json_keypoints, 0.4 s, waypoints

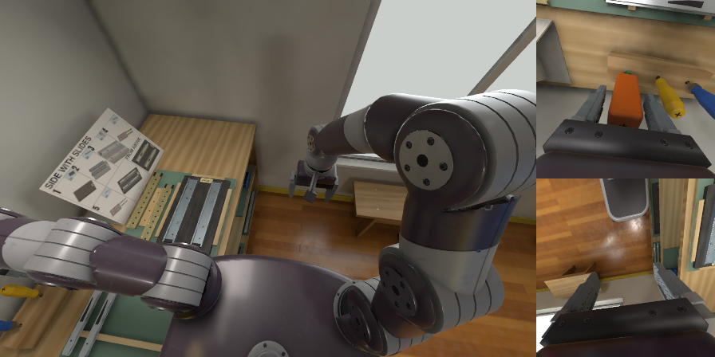R 344 -60 332, 0 0 -100, 0 100 0, 94. L 66 760 182, 1 15 -99, -100 8 0, 66. Base. Camera 11 15 888, 55 8 -83, 15 -99 0
{"right": {"points": [344.1, -59.5, 452.3, 343.9, -116.8, 332.5, 343.9, -2.8, 332.2]}, "left": {"points": [64.9, 742.3, 300.9, 23.4, 763.2, 182.1, 109.5, 756.5, 182.2]}, "base": [0.0, 0.0, 0.000]}

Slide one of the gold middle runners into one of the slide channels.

{"right": {"points": [344.3, -60.2, 452.3, 344.1, -117.3, 332.4, 344.1, -3.3, 332.3]}, "left": {"points": [68.2, 726.9, 366.6, 26.5, 747.0, 247.8, 112.7, 741.1, 247.9]}, "base": [0.1, 0.2, -0.001]}
